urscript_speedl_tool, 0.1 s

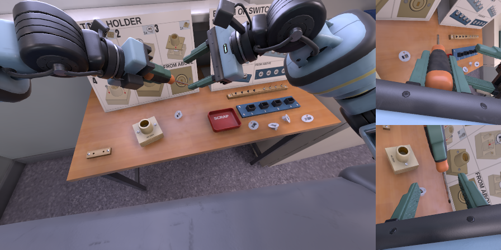R 9 209 300, -76 61 23, -17 -53 83, 62. L -72 225 304, 58 64 51, 79 -60 -15, 29. Camera 426, 0 84 54, 100 0 0

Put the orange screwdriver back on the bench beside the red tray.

speedl(in_tool([0.022, 0.017, -0.010, -0.28, -0.17, -0.14]), a=5) # right
rq_move(111) # right
speedl(in_tool([0.000, -0.002, 0.017, -0.20, 0.19, 0.45]), a=5) # left
rq_move(254) # left
